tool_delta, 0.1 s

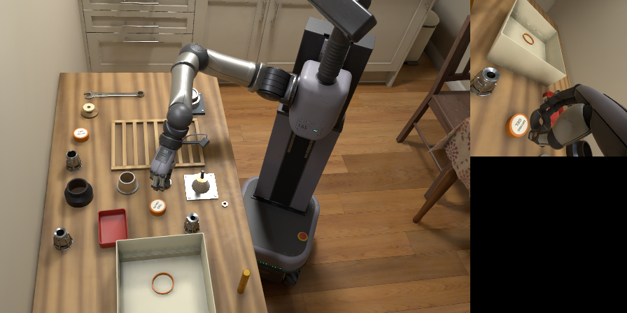R -64 1043 780, -1 100 -2, -41 -2 -91, 31, tips 12 14 105, 20 57 105, 5 57 106, -8 35 51. Base. Camera 1164, 10 75 65, 99 -13 0

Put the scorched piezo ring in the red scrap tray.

R466560501486496505485t501506499i500497499m501496498r500500499 B500500500
